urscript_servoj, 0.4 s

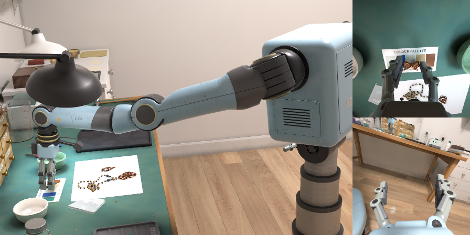R joints -28 42 86 -25 58 -148, 322 -334 679, 65 76 -7, 74 -61 29, 104. L joints 71 27 25 10 -86 13, 647 547 787, 10 6 -99, 60 -80 2, 44. Torso joints 329. Camera -549 1357 1497, 60 -72 -35, -78 -62 -6
servoj([-0.4816, 0.7390, 1.4998, -0.4367, 1.0141, -2.5816]) # right
rq_move(0) # right
servoj([1.2401, 0.4723, 0.4372, 0.1822, -1.5027, 0.2207]) # left
rq_move(147) # left
set_torso([0.329])

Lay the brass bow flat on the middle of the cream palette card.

servoj([1.2378, 0.4660, 0.3998, 0.1702, -1.4604, 0.2158]) # left
rq_move(149) # left
